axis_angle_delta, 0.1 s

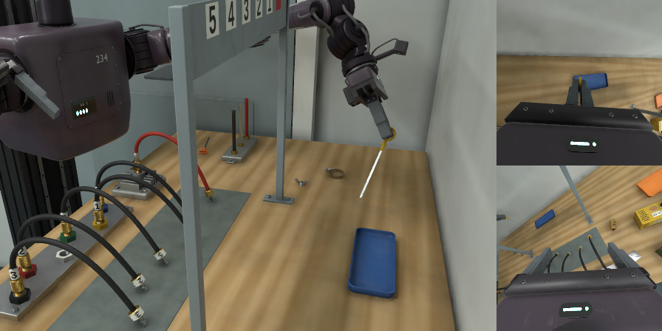R 360 -345 283, 72 17 -68, -9 -94 -33, 110. L 742 162 190, 54 -36 -76, -2 -91 41, 4. Base. Camera 915 -706 493, -44 80 -40, 88 48 0

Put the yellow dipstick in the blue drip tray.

right position: 0.0 0.0 0.0; rotation: 0.45 -0.89 0.12 0.1
left position: 0.0 0.0 0.0; rotation: 0.57 -0.81 0.10 0.1; gripper: 0.0
base: 1.0 1.2 -2.5
